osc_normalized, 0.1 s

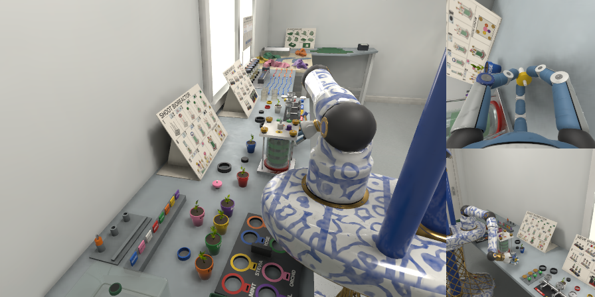R 312 -513 41, 85 16 -50, -49 -9 -86, 22, tips 0 -13 146, 18 10 146, -20 11 146. Base. Camera 60 607 602, 40 -78 -48, -89 -45 -2

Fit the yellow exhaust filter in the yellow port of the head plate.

[-0.001, -0.001, 0.092, -0.027, 0.042, 0.000, 0.90, 0.000, 0.000, 0.000, 0.000, 0.000, 0.000, 0.000, 0.000, 0.000, 0.000, 0.000, 0.000]
